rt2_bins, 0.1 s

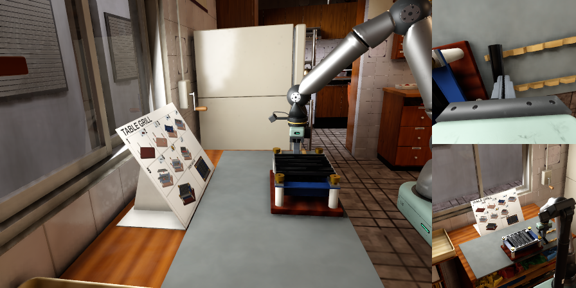R 459 -137 55, 0 0 -100, -12 -99 0, 4. Base. Camera 568 865 410, 17 -94 -29, -98 -17 -5

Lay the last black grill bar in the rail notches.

0 128 128 142 128 128 128 255 128 128 128
